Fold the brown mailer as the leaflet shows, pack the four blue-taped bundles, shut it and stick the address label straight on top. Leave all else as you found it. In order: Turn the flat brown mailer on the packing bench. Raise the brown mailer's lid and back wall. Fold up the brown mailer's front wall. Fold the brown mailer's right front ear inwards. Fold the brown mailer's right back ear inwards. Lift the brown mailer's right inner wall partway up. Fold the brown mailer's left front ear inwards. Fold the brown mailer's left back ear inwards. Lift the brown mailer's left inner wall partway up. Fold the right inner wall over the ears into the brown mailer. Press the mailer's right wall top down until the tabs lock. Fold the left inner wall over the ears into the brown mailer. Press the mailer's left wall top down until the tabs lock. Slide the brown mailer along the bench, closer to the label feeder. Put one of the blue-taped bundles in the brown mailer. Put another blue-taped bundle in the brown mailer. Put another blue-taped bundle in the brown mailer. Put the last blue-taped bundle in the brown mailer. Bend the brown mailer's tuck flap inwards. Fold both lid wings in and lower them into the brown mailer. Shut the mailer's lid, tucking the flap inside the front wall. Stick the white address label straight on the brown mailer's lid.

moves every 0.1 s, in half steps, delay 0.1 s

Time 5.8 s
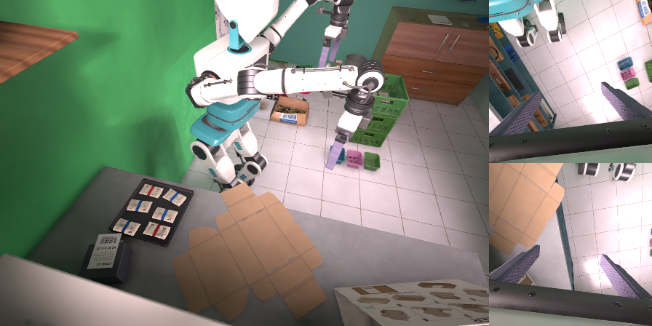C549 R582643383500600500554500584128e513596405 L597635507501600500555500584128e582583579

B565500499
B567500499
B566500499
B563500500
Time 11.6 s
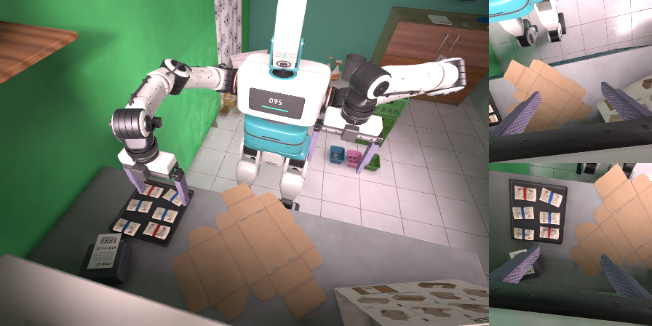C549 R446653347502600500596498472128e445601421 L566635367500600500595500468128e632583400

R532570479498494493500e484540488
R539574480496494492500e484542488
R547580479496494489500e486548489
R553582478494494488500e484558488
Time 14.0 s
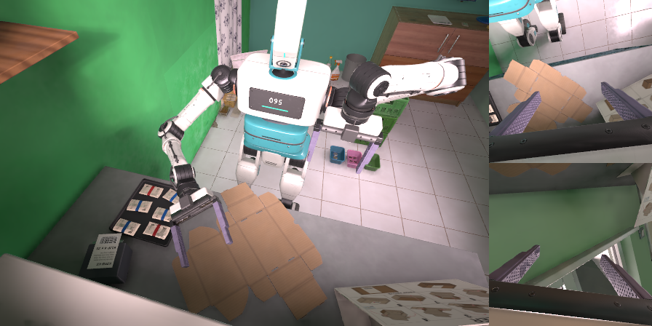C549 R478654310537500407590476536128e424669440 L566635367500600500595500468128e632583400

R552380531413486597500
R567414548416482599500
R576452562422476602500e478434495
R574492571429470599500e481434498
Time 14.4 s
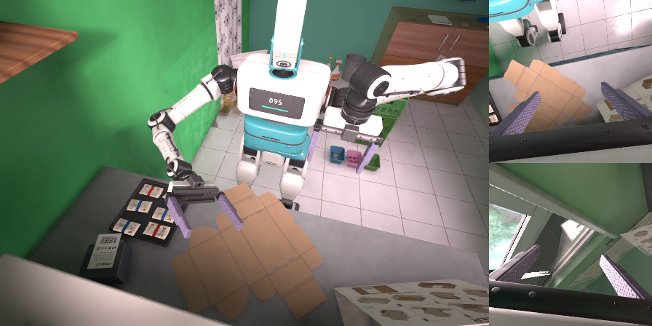C549 R490631318558477422568566531128e418654438 L566635367500600500595500468128e632583400

R563532575437466598500
R548562578446464595500
R531588580454460591500
R516604579465456587500
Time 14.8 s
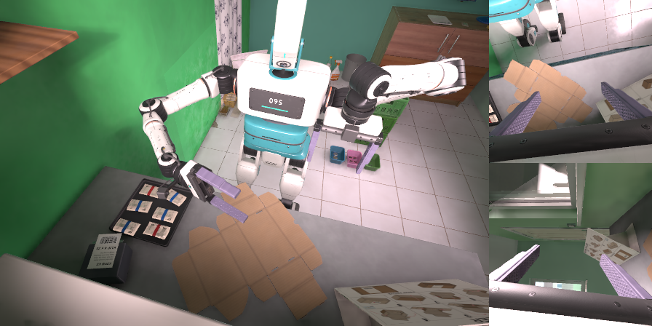C549 R503639335585501448498600498128e415640439 L566635367500600500595500468128e632583400

R502614578475454583500
R492616581486454578500
R486610578497458574500
R480602576505460571500
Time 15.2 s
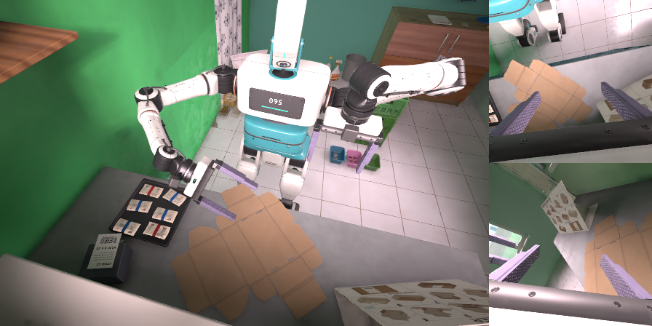C549 R502664352584548474445579472128e416628438 L566635367500600500595500468128e632583400

R479592572509464569500
R475580567511470567500e533454468
R473566560510476564500e538454469
R469554549510482561500e542452469
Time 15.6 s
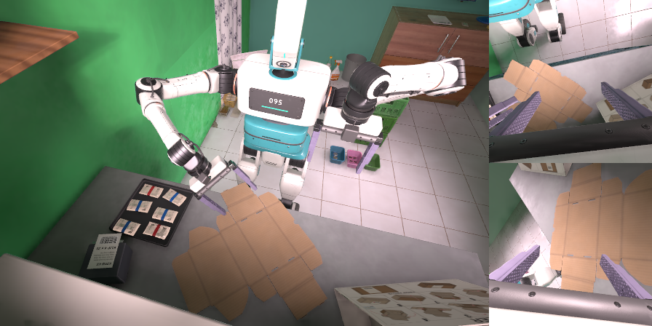C549 R497684368552586496421546459128e422617432 L566635367500600500595499468128e632583400

R466540540507488556500
R465528531503492551500
R466518524501494544500
R470510515499494537500
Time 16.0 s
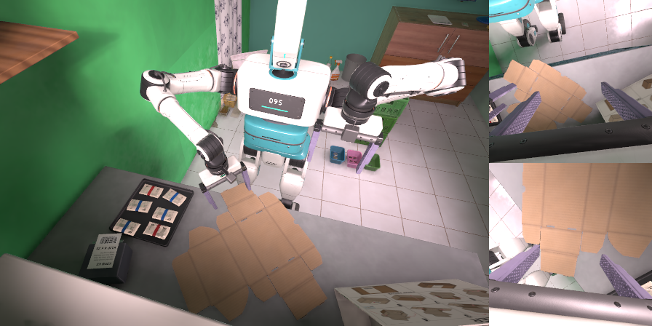C549 R490692376513599503413512453128e431608427 L566635367500600500595500468128e632583400

R473506509497496533500
R475502506497498526500
R480500502496498518500
R486500502497498513500
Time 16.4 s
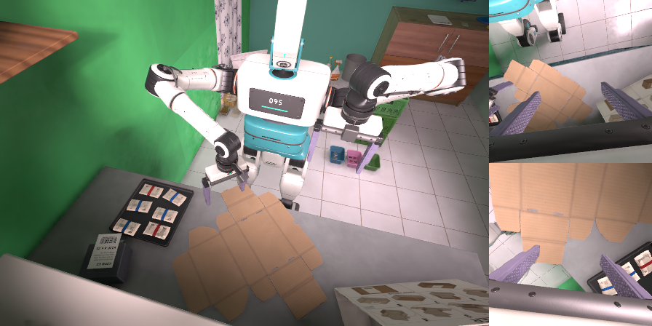C549 R484693378490599500413491451128e437603425 L566635367500600500595500468128e632583400

R493500502498500509500
hold
R500500500
hold
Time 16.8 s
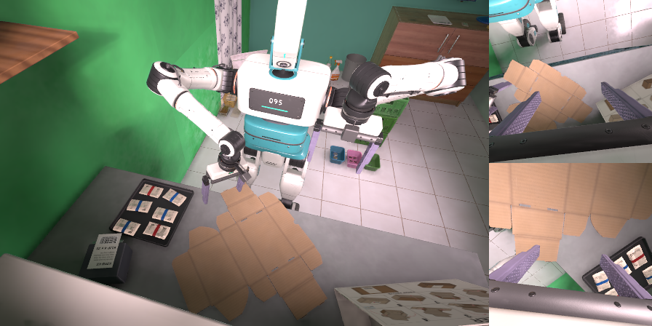C549 R482693378484599499414486451128e438602425 L566635367500600500595500468128e632583400

hold
R500518500500498500460 L485528470499490504460
R500536500500498500460 L468556441498480506460
R501544498500500500460 L462570429498476506460e473512466
R500542500500500500460 L463568430497476508460e474512469
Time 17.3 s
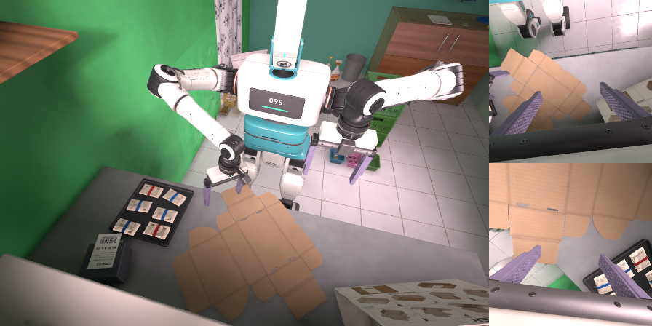C549 R482699378484599499414486450100e438605423 L561645357497600499598503480100e628585394

R502542501500500500460 L465564431495476509460
R500542500500500500460 L463564430495476509460e478536457
R501542498500500500460 L463566430495476509460
R500538500500500500460 L463566430497476510460
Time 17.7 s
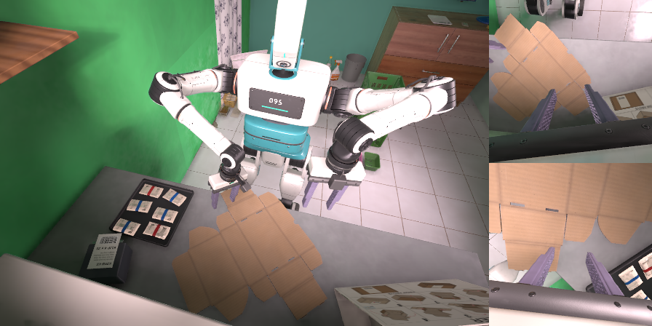C549 R482709378484599499415486450048e439610420 L553659342492600495600508498041e622592386

R500524500498500499460 L462566432495476509460
R500506500498500499473 L463566430495476509480
L463566430495476509500
L463566430495476509500e455530470
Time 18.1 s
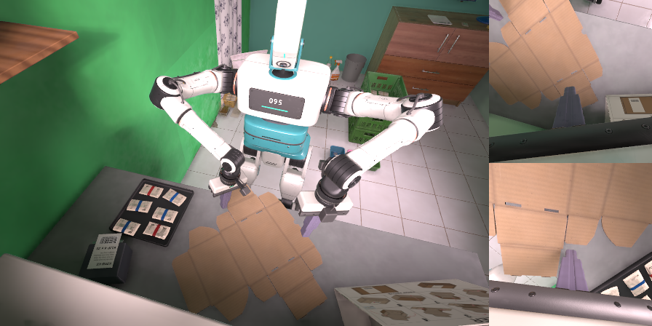C549 R482711378484599499414486450000e439611420 L545674327486599491598515516000e614599378

R500500500 L463566430495476509500e456542468
L463564430495476509500e459554468
L463566430495476509500e454556471
L463566430495476509500
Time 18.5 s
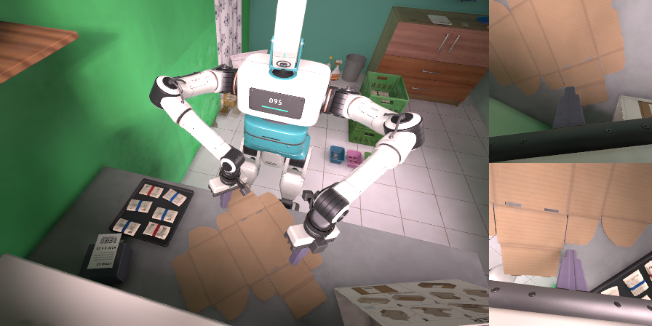C549 R482712378484599499414486450000e439611420 L537689311483598486592521533000e603610371

L464566433495478509500
L466568437495480509500
L474576452493484512500
L485578470490490515500
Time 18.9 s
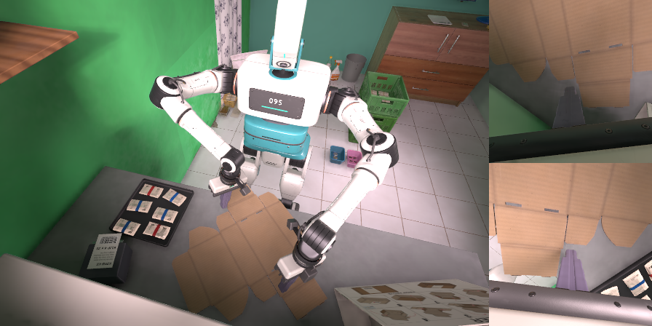C549 R482712378485599499414486450000e439611420 L530705299478596481585528545000e593623367

L494550485
L497516495496498505500
hold
hold
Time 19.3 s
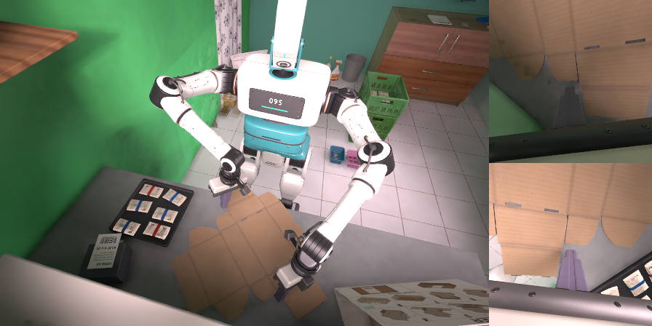C549 R482711378485599499414486450000e439611420 L529711297474594477582534546000e594627367

hold
hold
R500518500 L500518500
R500536500 L500534500
R501534498 L500534500
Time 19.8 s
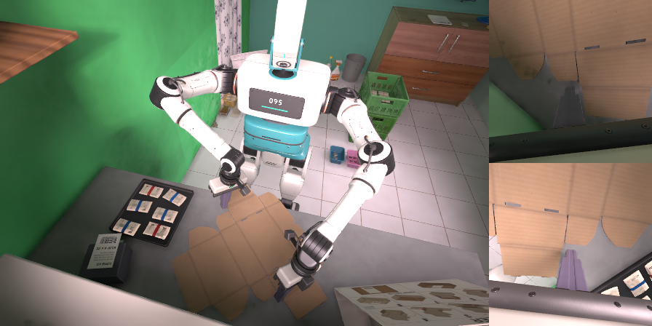C549 R482714378484599499415486450000e439614419 L529714297474594477582534546000e594629366

R498520499 L500522500
R499510502 L500510500
hold
hold
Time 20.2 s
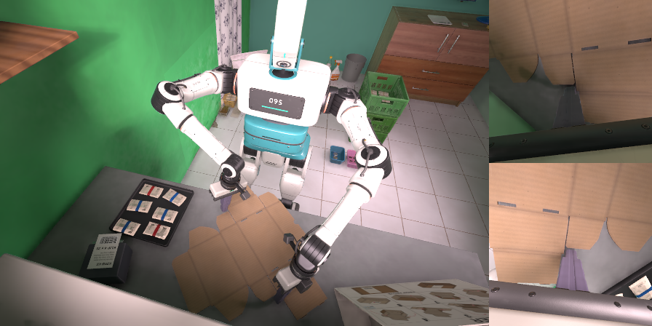C549 R482718378484599499414486450000e440615418 L529717297474594477582534546000e594631366

R500502497501494498500 L510504510505496491500
R498502493503490500500 L519504521508490486500
R492502491500488500500 L523504523507486488500
R487502490499486502500 L524504521505486494500
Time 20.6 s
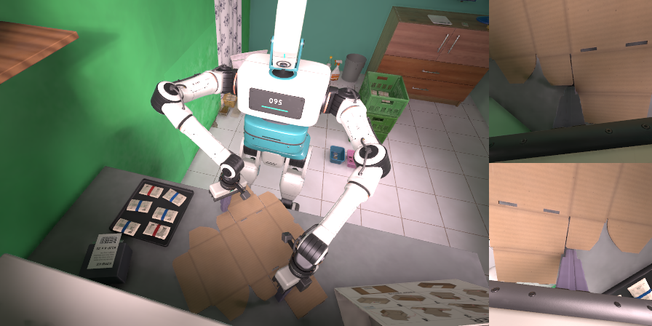C549 R482718378485599499417487446000e439615418 L531717299480596479581528551000e592628367

R482502491499484502500 L527504524502486497500
R480502489500484500500 L529504525502484497500e533484503
R480502487500482500500 L532504530504480498500e537492501
R481502485499480502500 L532504533504480498500e539494503
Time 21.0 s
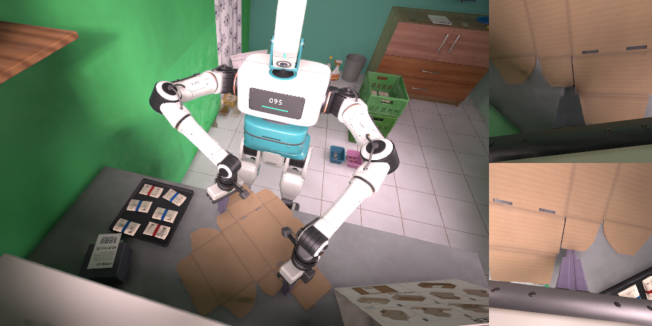C549 R479718376486599497424487436000e437616420 L537718304485597479575525561000e599624367

R481502485499478502500 L534504537504478495500e539494505
R481502482500476500500 L535504540505476497500e539496505
R482502481499476502500 L536504544505476497500e533488506
R485502480499476502500 L537504547507476495500e534488509
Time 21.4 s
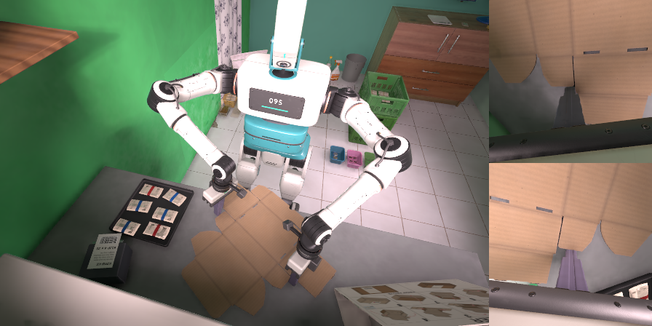C549 R475718373487599494436487424000e435616421 L545718312491597478564523574000e608622368

R486502482500476500500 L536504549507476495500e532494508
R489502481500476500500 L533504549507476498500e537500509
R492502481499478502500 L531504548507478498500
R495502481499480502500 L528502545505480497500
